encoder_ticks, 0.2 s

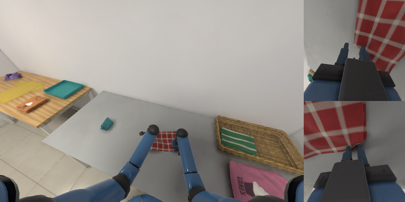R joints -2 5 93 0 -102 1, 453 -199 815, -7 0 -100, 2 -100 -1, 20. L joints -30 16 87 -14 -78 -60, 575 -9 883, 47 0 -88, -88 0 -47, 34. Torso joints 723. Base. Head 0 42. Camera 113 0 1656, 74 0 -67, 0 -100 0
2022,2107,3106,2053,885,2059,20,1706,2225,3037,1888,1158,1369,34,723,0,0,2048,2048,2526

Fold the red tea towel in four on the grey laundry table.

2022,2108,3098,2053,888,2059,17,1706,2226,3036,1888,1158,1369,34,723,0,0,2048,2048,2528
